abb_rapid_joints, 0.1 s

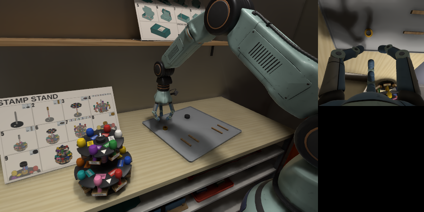R joints 5 42 84 1 50 -154, 570 -49 97, -1 0 -100, -86 51 1, 39, tips 0 -28 146, 24 14 146, -24 14 147. Torso joints 308. Base. Camera 21 451 493, 69 -60 -41, -65 -76 3
MoveAbsJ [4.9,41.6,83.7,0.7,49.7,-154.4], vmax, fine, tool0;
g_MoveTo 39.2;
Set_thumb [0.0,-27.6,146.2];
Set_index [24.0,14.0,146.4];
Set_middle [-23.6,13.9,146.7];
Set_torso [308.1];
Set_base [0.0,0.0,0.0];

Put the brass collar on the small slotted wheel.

MoveAbsJ [7.3,45.3,82.2,0.5,47.3,-156.2], vmax, fine, tool0;
g_MoveTo 39.3;
Set_thumb [0.0,-27.7,146.2];
Set_index [24.1,14.0,146.3];
Set_middle [-22.9,13.3,146.1];
